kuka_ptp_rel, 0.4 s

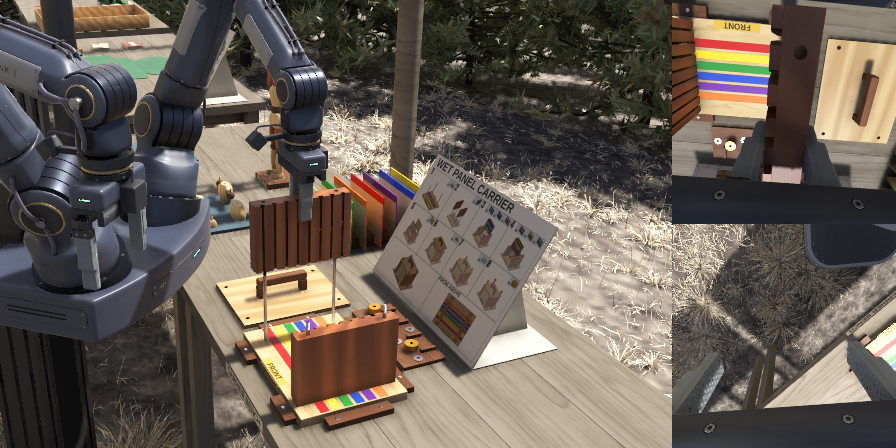R joints -15 -17 -28 115 -28 76 -7, 269 -372 1141, 0 0 -100, 0 100 0, 110. L joints -33 28 -4 107 -19 57 82, 390 52 1057, 0 0 -100, -65 76 0, 28. Torso joints 591. Base. Camera 800 -1221 1629, -24 88 -41, 96 27 2

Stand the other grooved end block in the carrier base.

L: PTP_REL {A1 0.23, A2 0.93, A3 -0.22, A4 0.64, A5 -0.27, A6 -1.62, A7 0.18}
L: GRIP(0.0)
